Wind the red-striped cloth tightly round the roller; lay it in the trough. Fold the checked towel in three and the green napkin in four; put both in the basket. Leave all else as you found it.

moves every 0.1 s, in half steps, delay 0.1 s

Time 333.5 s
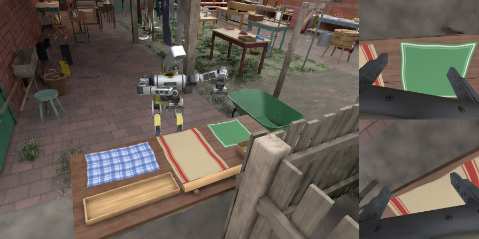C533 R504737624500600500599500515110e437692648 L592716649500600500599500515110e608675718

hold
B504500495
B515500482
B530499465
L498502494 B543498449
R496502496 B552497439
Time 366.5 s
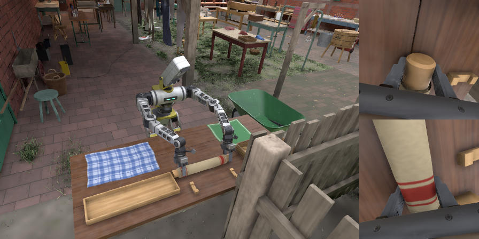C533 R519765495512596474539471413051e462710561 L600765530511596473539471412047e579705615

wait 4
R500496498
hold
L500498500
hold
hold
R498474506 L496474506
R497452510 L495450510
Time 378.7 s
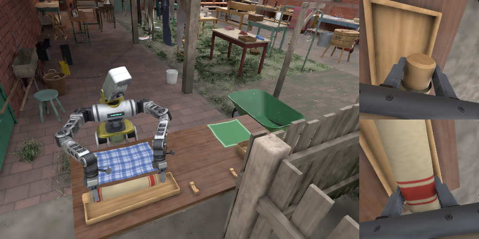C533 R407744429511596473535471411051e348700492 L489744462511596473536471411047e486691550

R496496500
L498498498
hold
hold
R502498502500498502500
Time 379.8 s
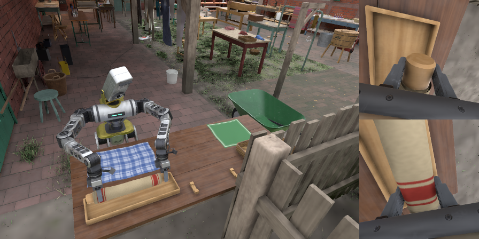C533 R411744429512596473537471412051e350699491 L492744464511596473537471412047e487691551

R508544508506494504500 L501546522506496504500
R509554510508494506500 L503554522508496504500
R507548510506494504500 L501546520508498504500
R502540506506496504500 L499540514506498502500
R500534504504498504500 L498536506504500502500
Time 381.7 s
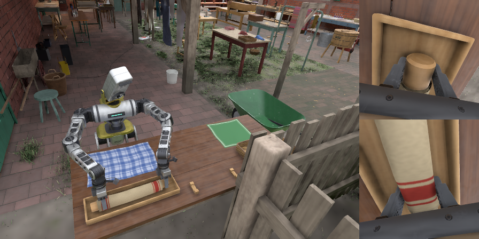C533 R412763431508598483542481411051e356708491 L492763469508598483542481411047e490700550

R500500500500500500521 L500500500500500500525
R498492500500500500522 L500492502500500500526
R496460506 L498460506e502470506
R495428512500500500500 L495428510
R493414514 L493412514
R495420518502502500500 L491418515500502500500
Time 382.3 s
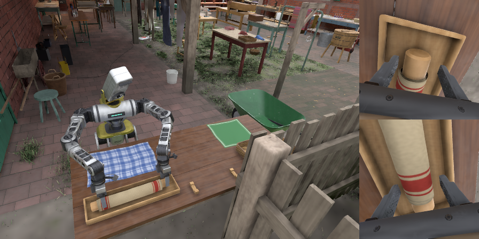C533 R412755433508598482542480411073e354704491 L492755470508598483542481411073e490695552

R498442538502512502500 L485442515502512498500
R501468558504522504500 L477468515502522496500
R502490574506528504500 L471490516502528496500
R505502586506534502500 L467502518502532494500e509486512
R507508592506536502500 L463506518504534494500
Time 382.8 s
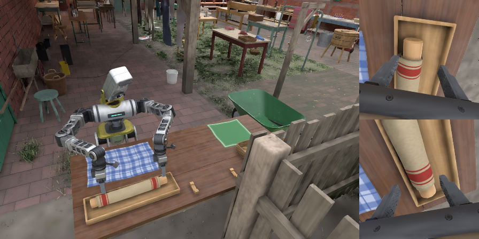C533 R411741445504599484529483406073e348697491 L487741475508598482528481406073e492688556

R507508592508536504497 L463508518504536494497
R505510592508536504500 L465510518502536494500
R507508592508536504500 L465508518502534494500
R507508592508538504500 L463506518504534494500
R507508592508538504500 L463506516504536494500
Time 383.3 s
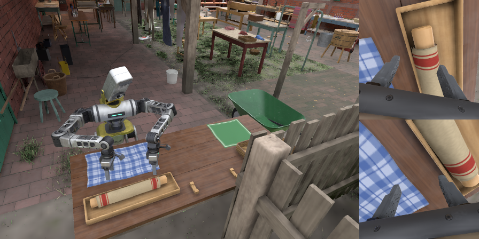C533 R413743470497599489496489401070e344697491 L477744480508598482495482402070e494686558

R507508592508536504500 L465508518502536494500e500492504
R507508592508536504497 L465508518502534494497
R507508592506538504500e516494501 L465508518504534494500
R509508592506538502500 L463508518504536494496
R509506592506536502500 L463508518502536494500
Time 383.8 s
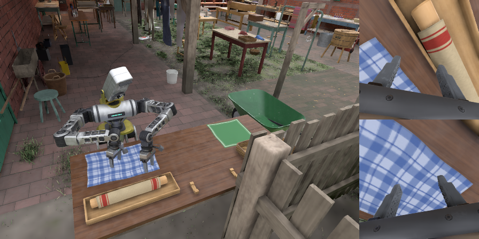C533 R415746496492600498462495408067e347697491 L467746484508598482461486409067e494684559

R507508592508536504500 L463508518502534494500
R507508592508536504500 L465508518504534494500
R509508592508538504497 L465508518504536494500
R509506592508538504500 L463508518502536494500
R509506592506536504500 L463508518502534494497e490492495
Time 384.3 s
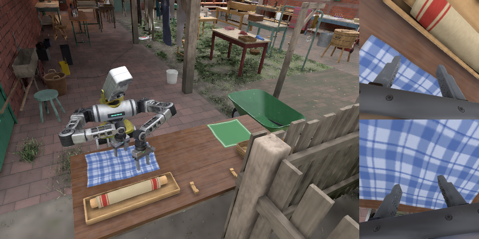C533 R417748521490599507433498426064e355697492 L457748489508598481432492427066e494685558

R507508592506536504500 L463508518504534494500
R509508592506536502500 L463506518504536494497
R509508592508538502500 L465506518502536494500
R509506586508534504500 L467506516502532494500
R505504554504522504500 L479504509502520496500
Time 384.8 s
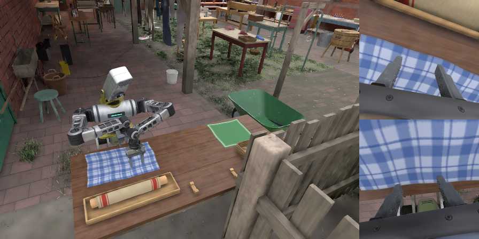C533 R419750546492598516412500453064e366697494 L447750494508598481411498454062e491684556

hold
L500502500
hold
hold
hold
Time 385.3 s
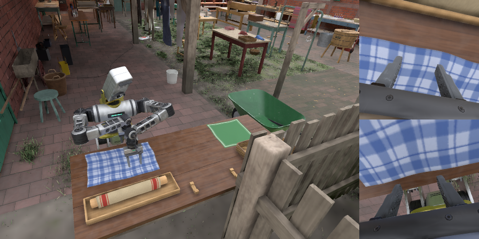C533 R420750553492598519408500462064e370696496 L444750496508598481408500462062e491684556

R504532502 L504532502
R510564503 L508564504
R512572503500502500500 L508574504500502500500e504530492
R508564504 L506564502e502522494
R504546504 L502546502
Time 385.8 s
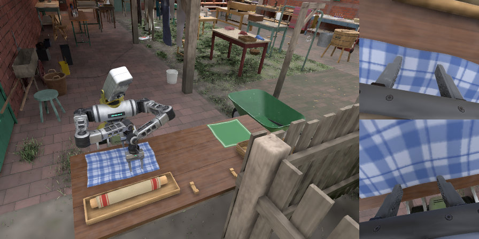C533 R422763554492598519407500463064e372702496 L445763496508598481407500462062e492689555

R502528500 L502528500
R500514498 L500512500
hold
R500506500500500500497
R500506500500500500490 L500506500502500500492
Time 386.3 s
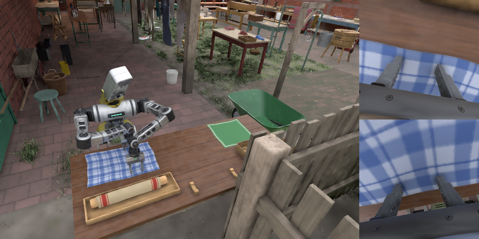C533 R422768554492598519407500463064e373705496 L446768496508598480407500462062e492692554

R500506498500500500490
hold
L502506498
R500506498500500500490 L502506500500500500490
R498506498500500500490 L500506500500500500490
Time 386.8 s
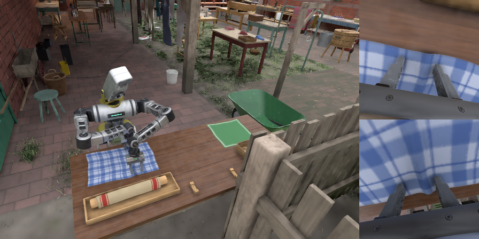C533 R422768554493598519407500463051e373705496 L445768496508598481407500462044e491692553

R498506500500500500490 L500508502500500500490
R500506500500500500490 L500508502500500500490
R500506500502500500490 L502506500502500500490
R500506500502500502490 L502506500502500500490
R498506500500500502490 L500506502500500500490
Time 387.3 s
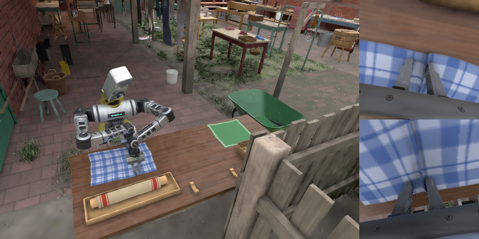C533 R422768554493598519407500463025e373705496 L446768496508598481407500463025e491692554

R500504500500500500490 L500506500500500500490
R500504498500500500492 L502504500502500500492
R500502500500500500492 L502504500502500500492
R498502502 L502504502500500500495
R498502502500500500495
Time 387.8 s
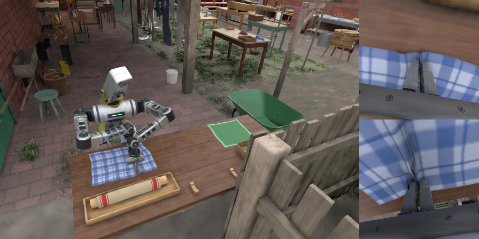C533 R422768554493598519407500463005e373705496 L445768496508598481407500463002e491692553

hold
hold
hold
R498474500 L502474502
R498444498 L502446500
R496430496500496502500 L506428498500496502500
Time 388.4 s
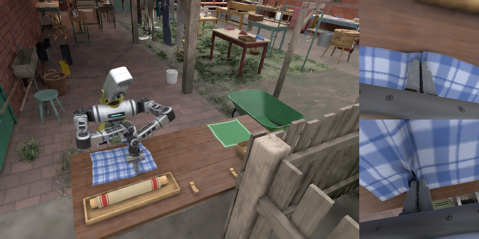C533 R422764554493598519407500463002e373704496 L446764496508598480407500463002e492691554

R493430490498490504500 L512428499500490504500
R489428481496480506500 L522428499498482506500e513468525
R480428473494472508500 L532428500496474508500e518466533
R478428465493468510500 L538426500495468510500e522470537
R478428461491466511500 L540428502495466512500e522476537
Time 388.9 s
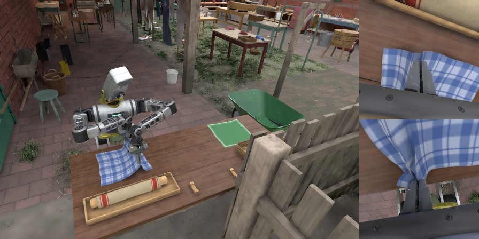C533 R419744549485598514415494448002e371694497 L451744496506598480415494448002e495682560

R478428459490466509500e485436513 L538428504495464512500e518476537
R479430457488466509500e477418521 L536430506493464510500
R481432455488464509500e476418527 L535432508493466510500
R483436453488464509500e474424530 L533434510493466510500
R487438451488464507500e472432530 L531438512492466508500
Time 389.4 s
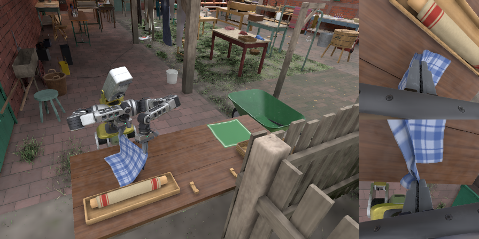C533 R413724537475597497437482424002e366676501 L461724498502597475438481424002e500676571

R489440451488464505500e472438532 L529440512490466509500
R491442450488464505500e470444534 L527442512490466509500
R491444448486466505500e468448534 L525444515488466507500
R493448446486466503500e468454534 L523448517488466507500
R497452446486464501500e468458532 L521452517488466507500
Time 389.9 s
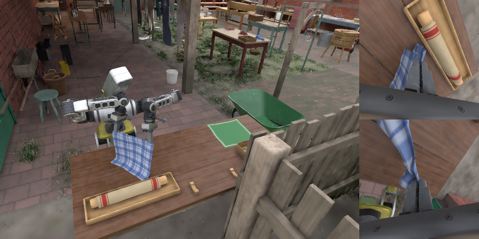C533 R411708523475594478466470411003e357659510 L469708502504594466467469411002e503671580

R501456446486464501500e468462532 L519458517488468505500
R503460446486464501500e470468532 L515460517488468503500
R505464446488464501500e468474528 L513464517488466503500
R505468446488464499500e471484516 L511468517488466503500
R509472443486464497500e472498500 L509472518488466503500
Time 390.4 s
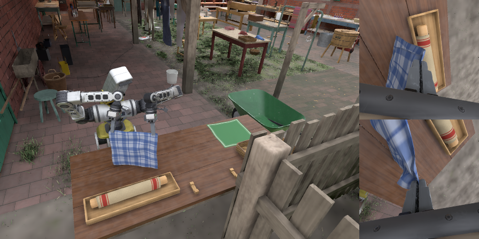C533 R411697508485590460497459409002e349650518 L473697507513590458497458409002e503666588

R511476443486464497500 L505478518488468503500
R513482445488464497500 L503482518488468501500
R517486447488464497500 L501486518488466499500
R519490447488464495500 L499490518488466499500
R517492451488468495500 L499492516488470499500
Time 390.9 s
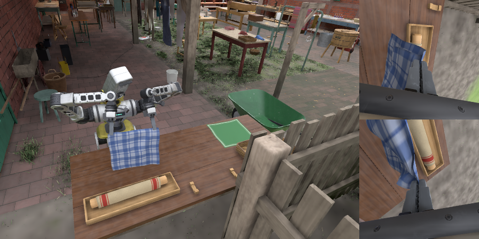C533 R415691493504585447525448418002e342652515 L474691512526585454525448419002e502662593

R510496471492480496500 L499496510492482498500
R504498492
R500500500500498500500 L502500500500498500500
R500500500
hold
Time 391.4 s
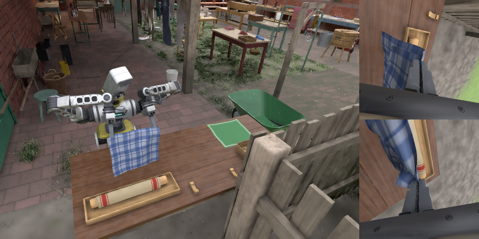C533 R417690488513582445534444424002e338655512 L474691513532582453534444425002e501661594

hold
hold
hold
R500502500
hold
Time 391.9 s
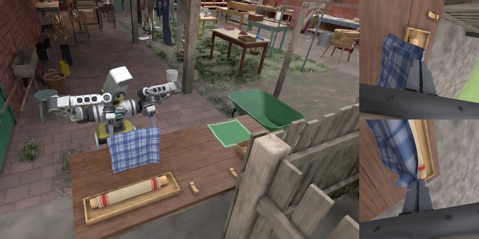C533 R417691488513582445534444424002e338655512 L474691513532582453534444424002e501661594

hold
hold
hold
hold
hold
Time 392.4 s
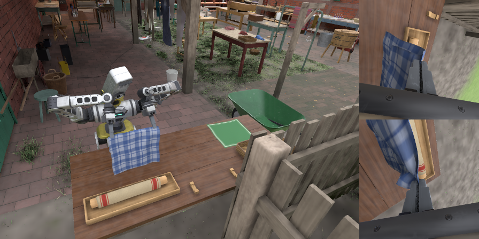C533 R417691488513582445534444424002e338655512 L474691513532582453534444424002e501661594

hold
hold
hold
hold
hold
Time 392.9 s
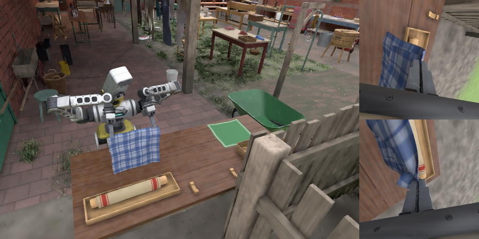C533 R417691488513582445534444424002e338655512 L474691513532582453534444424002e501661594

hold
hold
hold
hold
hold
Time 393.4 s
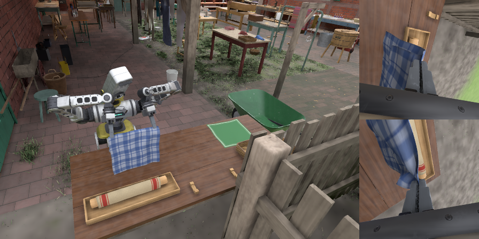C533 R417691488513582445534444424002e338655512 L474691513532582453534444424002e501661594

B500500499
B499500494
B497500487
B495500480
L498500500 B493500473
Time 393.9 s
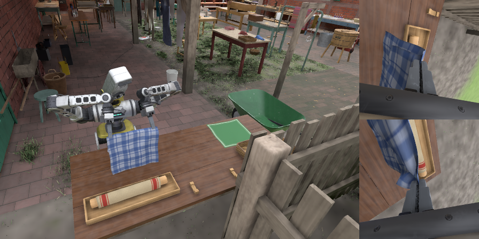C533 R414691488512582445532444423002e336655514 L472691512531582452532444424002e500661592

R498500500 B491500465
B490500459
L498498500 B489501453
B488501447
B486501442
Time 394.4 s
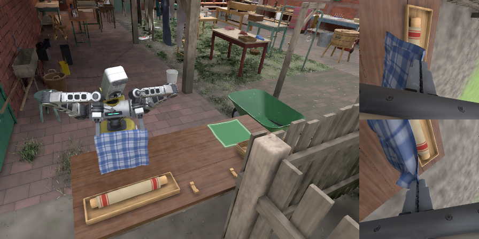C533 R394691491503582444520444419003e323655527 L455691505523582448520444420002e497660581

R498500500 L498500500 B485501437
B484501433
R498500500500502500500 L500500500500502500500 B483501429
B482501425
L500500500 B481501422
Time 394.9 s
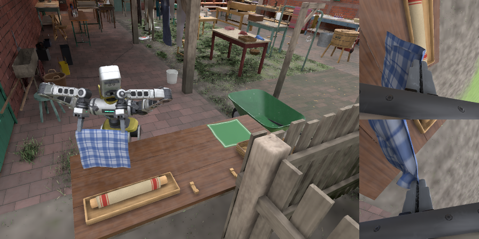C533 R364691501488583445498444417003e305655553 L427691500509582444498444417002e487660564

B481501420
B481502419
B480502418
B480502417
R500498502 B480501417
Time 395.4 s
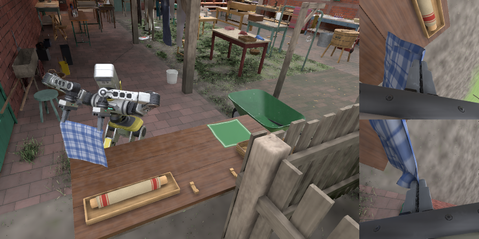C533 R330691527470582452470444423003e291655600 L388691505490582444470444423002e464661543

B481501418
B481501420
B482502423
B482502426
B483501429
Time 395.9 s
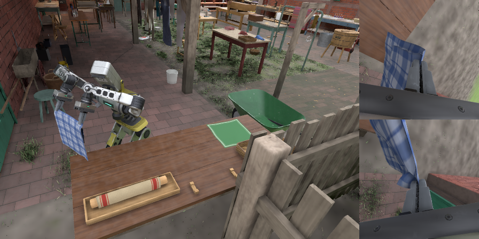C533 R310691555458582462450444434003e292655632 L360691518475582449450444434002e446660534

B484501432
B485501437
B486501442
B488500448
R500500498 B489500454
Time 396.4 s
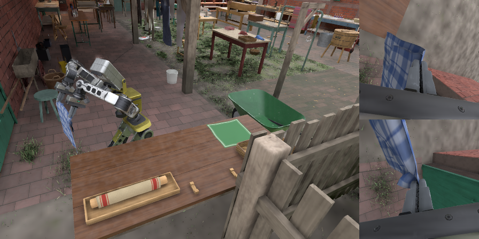C533 R300691584450582473436444448003e301655664 L339691535463582457436444448002e425660531

B490500460
L502500498 B492500466
B494500473
B495500480
L502500498 B497500487
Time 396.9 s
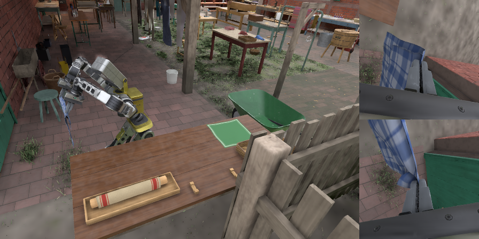C533 R297691600447582480429444457003e310655680 L329691547458582462429444457002e413661531

R502500498 B498500494
B497500499
B493500500
B487500500
B480500500
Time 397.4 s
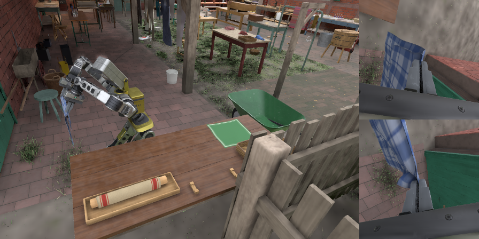C533 R298691603447583481428444458003e313655683 L330691549457582463429444458002e413661532

B473500500
B467500500
B462500500
B457500500
B452500500
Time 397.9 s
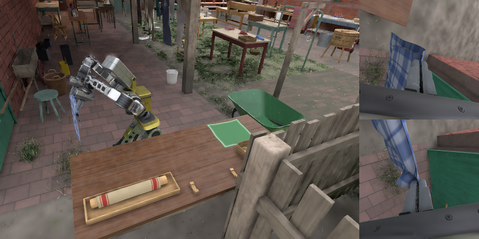C533 R313691612447583481428444458003e326655691 L345691558457582463429444458002e426661540

B447500500
B443500500
B440500500
B437500500
B434500500
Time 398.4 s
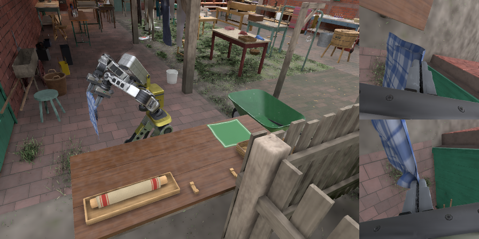C533 R343691629447583481428444458003e358655710 L374691575457582463429444458002e458661558

B431500500
B430500500
B429500501
B428500501
B427500500
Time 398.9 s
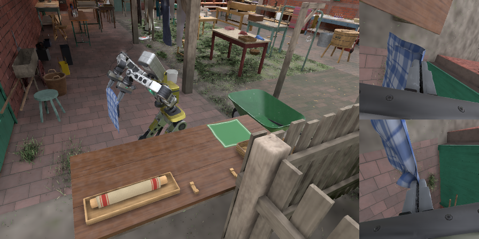C533 R373691647447582481429444458003e384655726 L405691593457582463429444458002e485661574

B428500500
B429500500
B431500500
B433500500
B436500500
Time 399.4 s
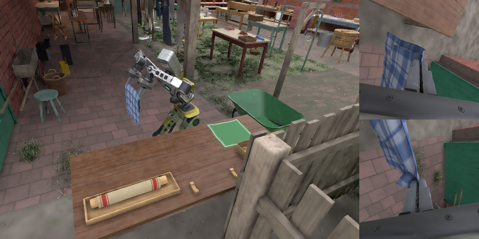C533 R410691669447582481429444458003e424655750 L442691615457582463429444458002e525661598

B439500500
B442500500
L500500500 B446500500
B450500500
B455500500
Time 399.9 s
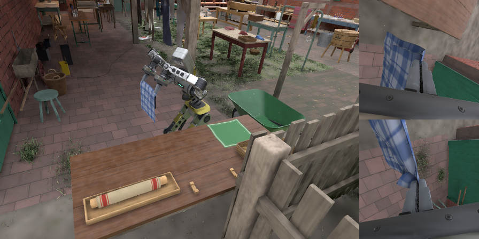C533 R434691684447582481429444458003e447655763 L466691630457582463429444458002e547661612

B461500500
B466500500
B472500500
B478500500
B484500500
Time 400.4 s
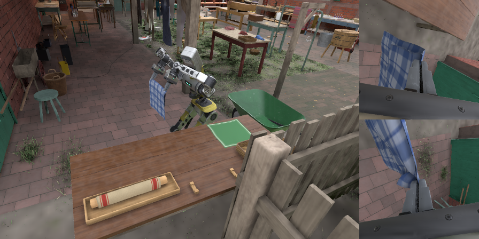C533 R451691694447582481429444458003e465655774 L483690640457582463429444458002e565661622

B490500500
B496500501
B499500504
B500500510
B500500517
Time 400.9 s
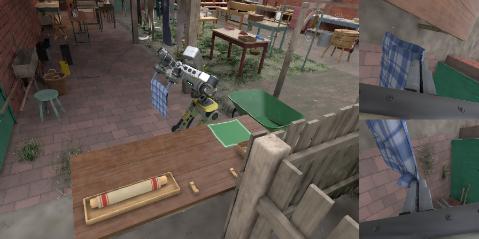C533 R454691695447582480429444457003e469655776 L487691641458582462429444457002e570661625

B500500524
L502500498 B500500531
B500500537
R500500500500498500500 L502500500500498500500 B500500543
R500500500 B500500549
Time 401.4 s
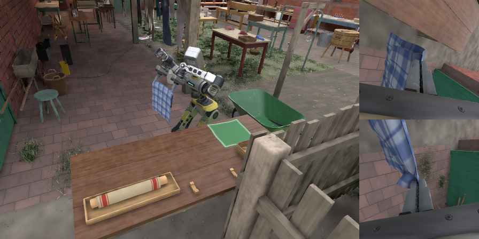C533 R460691683450582474434444449003e465655766 L498691633462582458435444449002e581661626

B500500555
R502500498 L502500498 B500500560
B500500565
B500500569
B500500573
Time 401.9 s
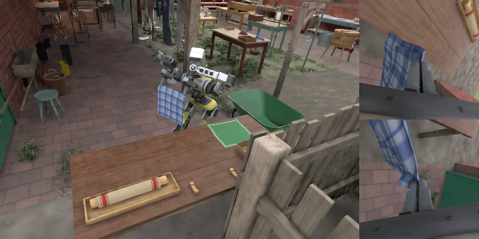C533 R474691661457583463448444436002e461655745 L523691622473582450448444436002e604661633

B500500576
B500500578
B500500580
B500500582
B500500583
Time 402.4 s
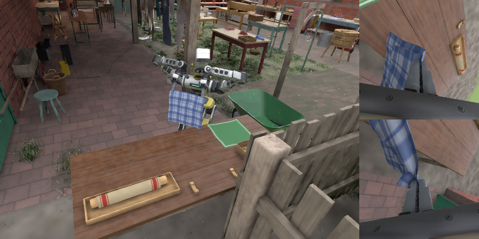C533 R500691639470583452469444423002e462655715 L558691616489582444469444423002e632661650

B500500583
B500500582
B500500582
B500500580
B500500578
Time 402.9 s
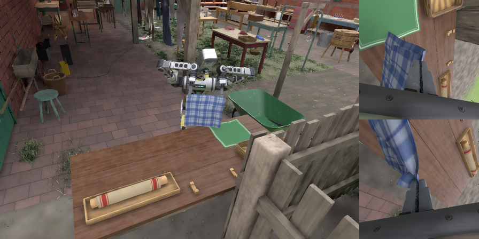C533 R534691625486583445495444417002e474655686 L596691621507582444495444417002e655661677

B500500575
B500500572
B500500568
B500500564
B500500560
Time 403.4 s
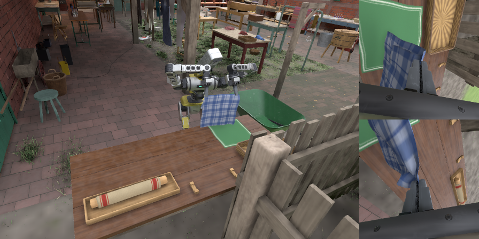C533 R565691622502583444518444419002e491655663 L626691635522582448518444419002e668661706

B500500554
B500500548
B500500542
R498500500 B500500537
B500500530
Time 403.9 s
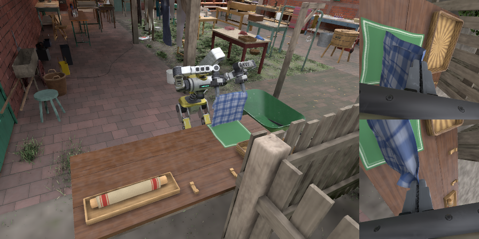C533 R587691625512583445533444424002e507655651 L644691650531582453533444424002e672661728

B500500523
L498500498 B500500516
R498500498 B500500509
hold
hold
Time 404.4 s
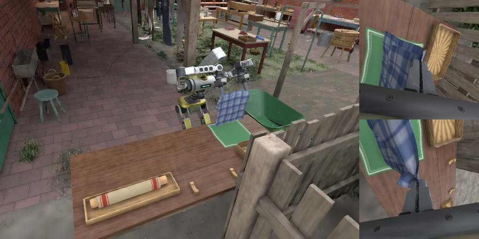C533 R594691627516582446538444426002e514655647 L650691655535582455538444426002e672661737

hold
hold
hold
hold
hold
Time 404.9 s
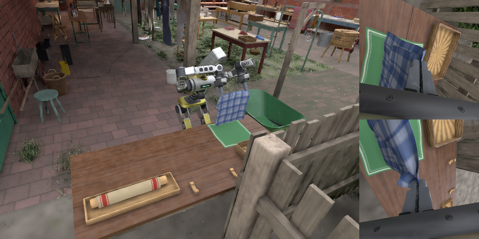C533 R594691627516583446538444426002e514655647 L649691655534582455538444426002e672661737

hold
B507500499
B519500498
B534500497
B546500497
